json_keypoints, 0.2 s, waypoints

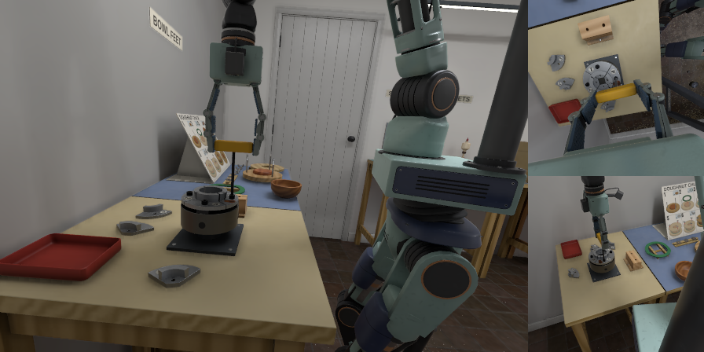R 413 251 216, 0 -2 -100, -95 -32 1, 79. Base. Camera 201 704 268, 29 -93 -22, -95 -31 8
{"arm": {"points": [412.4, 253.6, 336.3, 459.2, 266.7, 216.1, 366.0, 234.9, 216.6]}, "base": [0.0, 0.0, 0.000]}

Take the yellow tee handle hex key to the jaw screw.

{"arm": {"points": [411.3, 251.0, 335.4, 425.9, 292.9, 215.3, 399.2, 207.7, 215.5]}, "base": [-0.3, -0.3, 0.000]}
